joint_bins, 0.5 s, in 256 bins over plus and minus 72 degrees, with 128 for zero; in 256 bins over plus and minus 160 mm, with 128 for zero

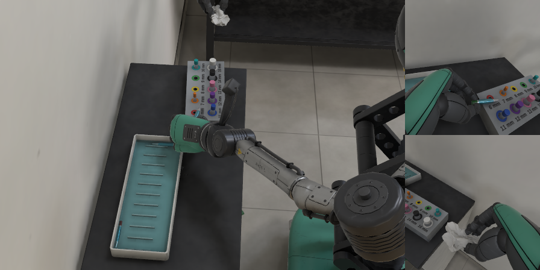R joints 105 72 -117 103 -75 32 -168, 507 -246 118, -10 36 -93, 96 28 1, 8, tips 12 30 125, 24 53 126, 6 52 128, -10 43 56, -22 41 51. L joints 73 55 -98 103 50 -14 84, 514 74 51, -3 -71 -70, -100 3 1, 0, tips 15 -38 124, 16 -56 125, 7 -43 69, -10 -40 61, -21 -40 55. Torso joints 307. Base. Camera 385 897 960, 9 -65 -75, -99 -13 0

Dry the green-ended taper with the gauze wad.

128 128 128 128 128 128 128 0 128 128 128 128 128 128 128 128 128 128 128 128 128 128 128 128 128 128 128 128 128 128 0 128 128 128 128 128 128 128 128 125 128 127 126 127 128 126 128 128 128 128
